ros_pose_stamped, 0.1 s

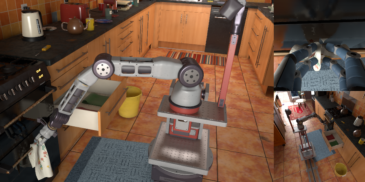R 508 -790 519, 0 -62 -78, -100 0 0, 18, tips 19 -12 147, 18 23 147, -18 15 147, -18 -11 147. Base. Camera 1562 52 1463, -87 -22 -44, -26 96 3
pose: {position: {x: 0.5082, y: -0.7903, z: 0.5191}, orientation: {x: 0.667, y: -0.669, z: 0.233, w: 0.231}}
gripper: {position: 0.0181}
thumb: {thumb_x: 0.0189, thumb_y: -0.0116, thumb_z: 0.1473}
index: {index_x: 0.0184, index_y: 0.0226, index_z: 0.1474}
middle: {middle_x: -0.0184, middle_y: 0.0146, middle_z: 0.1467}
ring: {ring_x: -0.0184, ring_y: -0.0108, ring_z: 0.1466}
base: {forward: 0.0000, left: 0.0000, turn_left: 0.000}

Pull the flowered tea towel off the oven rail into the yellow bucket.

pose: {position: {x: 0.5083, y: -0.7889, z: 0.5171}, orientation: {x: 0.668, y: -0.669, z: 0.232, w: 0.229}}
gripper: {position: 0.0000}
thumb: {thumb_x: 0.0189, thumb_y: -0.0046, thumb_z: 0.1463}
index: {index_x: 0.0184, index_y: 0.0155, index_z: 0.1464}
middle: {middle_x: -0.0184, middle_y: 0.0096, middle_z: 0.1467}
ring: {ring_x: -0.0184, ring_y: -0.0058, ring_z: 0.1466}
